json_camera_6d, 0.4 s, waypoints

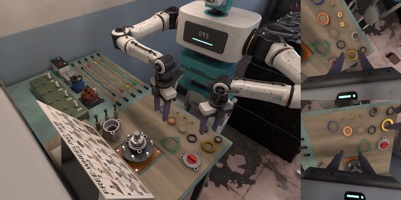R 48 60 897, -2 74 67, 48 60 -64, 61. L 260 135 892, -1 73 68, 96 -19 22, 54. Base. Camera 1602, 1 -73 -68
{"right": {"position": [0.048, 0.060, 0.897], "rotation": [0.878, -0.310, 0.365, 0.479, 0.597, -0.644], "gripper": 0.061}, "left": {"position": [0.260, 0.135, 0.892], "rotation": [-0.291, -0.656, 0.697, 0.957, -0.193, 0.218], "gripper": 0.054}, "base": [0.000, 0.000, 0.000]}

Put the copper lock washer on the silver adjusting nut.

{"right": {"position": [0.110, 0.075, 1.006], "rotation": [0.726, -0.466, 0.505, 0.688, 0.499, -0.528], "gripper": 0.061}, "left": {"position": [0.259, 0.135, 0.892], "rotation": [-0.291, -0.655, 0.697, 0.957, -0.193, 0.218], "gripper": 0.054}, "base": [0.000, 0.000, 0.000]}
